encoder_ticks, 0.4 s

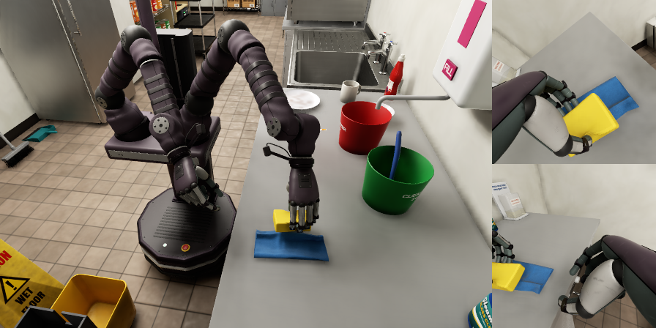R joints -79 58 -37 96 -44 -8 114, 532 383 118, -1 64 -77, 100 8 6, 23, tips 15 14 140, 15 69 141, 6 35 80, -9 32 70, -22 32 62. L joints 30 16 -6 90 9 31 -38, 527 596 77, -1 -1 -100, -99 -16 1, 50, tips 16 -8 140, 21 -72 141, 4 -73 140, -13 -68 137, -28 -69 120. Torso joints 496. Camera 1064 563 706, -76 -14 -64, -16 99 -2
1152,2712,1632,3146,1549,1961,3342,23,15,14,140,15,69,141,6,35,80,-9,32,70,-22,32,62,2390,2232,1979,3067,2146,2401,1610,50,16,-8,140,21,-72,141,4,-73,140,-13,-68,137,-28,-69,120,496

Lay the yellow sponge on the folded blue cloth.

1152,2711,1632,3147,1549,1961,3342,23,15,15,140,15,69,141,6,35,80,-9,33,70,-22,32,62,2415,2336,2014,2971,2164,2400,1566,35,16,-11,140,21,-70,140,4,-72,139,-12,-66,136,-28,-69,121,496
